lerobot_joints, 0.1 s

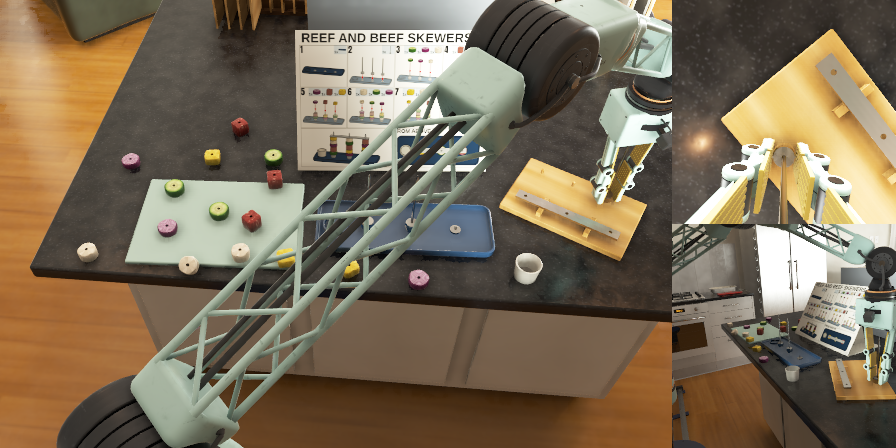R joints 46 61 58 0 61 -60, 748 -733 42, 0 0 -100, -25 97 0, 25. Torso joints 163. Camera -220 -251 1018, 65 6 -76, 9 -100 -1
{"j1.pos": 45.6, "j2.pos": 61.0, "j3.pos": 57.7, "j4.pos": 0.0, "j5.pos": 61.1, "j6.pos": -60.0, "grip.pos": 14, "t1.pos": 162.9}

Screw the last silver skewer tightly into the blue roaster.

{"j1.pos": 45.2, "j2.pos": 58.7, "j3.pos": 59.9, "j4.pos": 0.0, "j5.pos": 61.2, "j6.pos": -63.6, "grip.pos": 0, "t1.pos": 163.0}
